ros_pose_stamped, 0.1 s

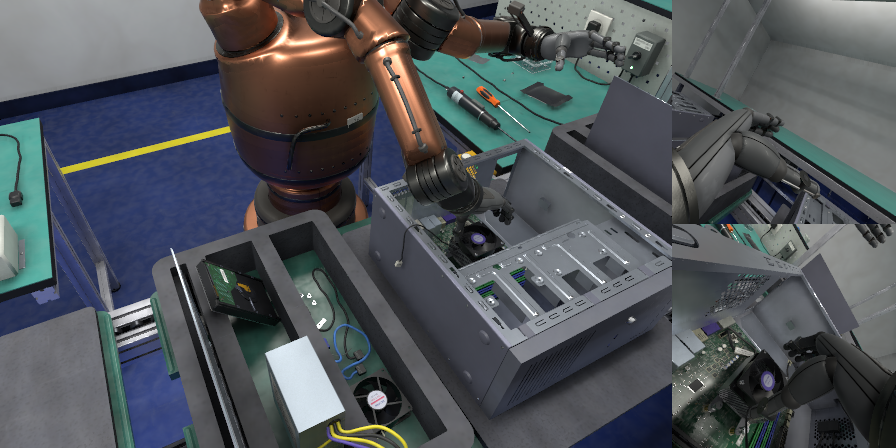R 564 114 123, 3 15 -99, -6 99 15, 81, tips 12 -11 103, 18 89 104, 3 88 106, -11 88 102. L 480 360 356, 88 -48 -1, -46 -83 -31, 81, tips 13 10 103, 18 -89 104, 3 -89 105, -11 -90 102. Camera 996 -390 734, -63 31 -71, 44 90 1
right_pose: {position: {x: 0.5641, y: 0.1144, z: 0.1227}, orientation: {x: -0.030, y: 0.997, z: 0.075, w: 0.019}}
right_gripper: {position: 0.0806}
right_thumb: {thumb_x: 0.0123, thumb_y: -0.0106, thumb_z: 0.1030}
right_index: {index_x: 0.0180, index_y: 0.0887, index_z: 0.1043}
right_middle: {middle_x: 0.0030, middle_y: 0.0882, middle_z: 0.1057}
right_ring: {ring_x: -0.0107, ring_y: 0.0882, ring_z: 0.1024}
left_pose: {position: {x: 0.4804, y: 0.3602, z: 0.3557}, orientation: {x: 0.652, y: -0.284, z: 0.700, w: 0.065}}
left_gripper: {position: 0.0806}
left_thumb: {thumb_x: 0.0126, thumb_y: 0.0103, thumb_z: 0.1033}
left_index: {index_x: 0.0178, index_y: -0.0890, index_z: 0.1043}
left_middle: {middle_x: 0.0033, middle_y: -0.0895, middle_z: 0.1053}
left_ring: {ring_x: -0.0106, ring_y: -0.0901, ring_z: 0.1021}

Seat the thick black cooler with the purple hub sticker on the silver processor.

right_pose: {position: {x: 0.5618, y: 0.1072, z: 0.1681}, orientation: {x: -0.018, y: 0.996, z: 0.079, w: 0.044}}
right_thumb: {thumb_x: 0.0124, thumb_y: -0.0099, thumb_z: 0.1035}
right_index: {index_x: 0.0178, index_y: 0.0880, index_z: 0.1049}
right_middle: {middle_x: 0.0030, middle_y: 0.0888, middle_z: 0.1056}
right_ring: {ring_x: -0.0106, ring_y: 0.0880, ring_z: 0.1022}
left_pose: {position: {x: 0.4802, y: 0.3599, z: 0.3558}, orientation: {x: 0.652, y: -0.285, z: 0.700, w: 0.065}}
